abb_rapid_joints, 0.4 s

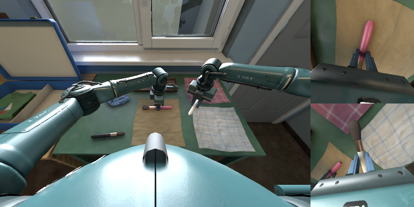R joints 85 45 -99 97 -95 79 -92, 474 -209 825, -1 0 -100, -57 -82 0, 18. L joints 68 4 -83 65 68 -86 -29, 503 -16 768, -1 1 -100, -100 -1 1, 20. Torso joints 343. Base. Head 0 50. Camera 107 0 1267, 65 0 -76, 0 -100 0
T_ROB_R: MoveAbsJ [85.0,44.7,-98.5,97.0,-94.6,78.6,-92.1], vmax, fine, tool0;
T_ROB_R: g_MoveTo 17.7;
T_ROB_L: MoveAbsJ [68.5,4.0,-83.0,64.8,68.2,-86.4,-29.5], vmax, fine, tool0;
T_ROB_L: g_MoveTo 19.8;
Set_torso [343.2];
Set_base [0.0,0.0,0.0];
Set_head [0.1,49.8];

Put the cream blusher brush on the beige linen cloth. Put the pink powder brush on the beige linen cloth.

T_ROB_R: g_MoveTo 11.9;
T_ROB_L: MoveAbsJ [68.5,4.1,-83.0,64.8,68.2,-86.4,-29.4], vmax, fine, tool0;
T_ROB_L: g_MoveTo 42.1;
